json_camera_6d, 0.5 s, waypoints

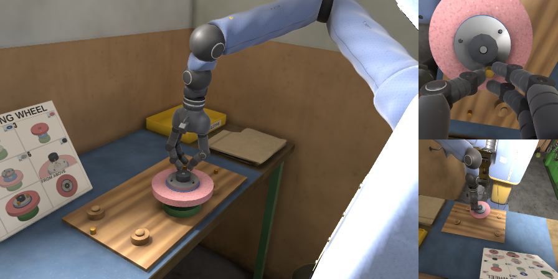R -68 68 1020, -14 89 44, -93 -26 24, 3, tips 0 -14 177, 15 15 179, -15 8 177. Base. Camera 632, 7 -91 -42
{"arm": {"position": [-0.068, 0.068, 1.020], "rotation": [-0.326, 0.376, -0.867, -0.935, -0.264, 0.238], "gripper": 0.003, "thumb": [0.000, -0.014, 0.177], "index": [0.015, 0.015, 0.179], "middle": [-0.015, 0.008, 0.177]}, "base": [0.000, 0.000, 0.000]}

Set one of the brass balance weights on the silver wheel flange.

{"arm": {"position": [-0.069, 0.075, 1.022], "rotation": [-0.326, 0.376, -0.867, -0.935, -0.264, 0.237], "gripper": 0.000, "thumb": [0.000, -0.010, 0.175], "index": [0.015, 0.007, 0.176], "middle": [-0.015, 0.008, 0.177]}, "base": [0.000, 0.000, 0.000]}
